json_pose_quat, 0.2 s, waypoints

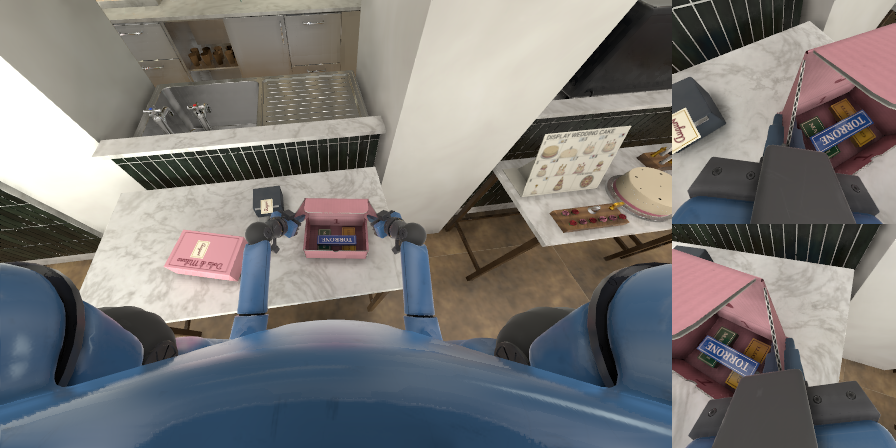R 538 -136 142, 66 38 -64, 55 -83 7, 7. L 540 136 141, 66 -40 -64, -57 -82 -7, 7. Base. Head 0 60. Camera 96 0 866, 50 0 -87, 0 -100 0
{"right": {"position": [0.538, -0.136, 0.142], "rotation": [0.089, -0.863, -0.276, -0.414], "gripper": 0.007}, "left": {"position": [0.540, 0.136, 0.141], "rotation": [0.094, 0.860, -0.284, 0.413], "gripper": 0.007}, "base": [0.000, 0.000, 0.000], "head": [0.001, 1.052]}

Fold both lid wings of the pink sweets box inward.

{"right": {"position": [0.534, -0.128, 0.140], "rotation": [0.055, -0.884, -0.179, -0.428], "gripper": 0.005}, "left": {"position": [0.535, 0.129, 0.139], "rotation": [0.060, 0.882, -0.187, 0.429], "gripper": 0.005}, "head": [-0.002, 1.051]}
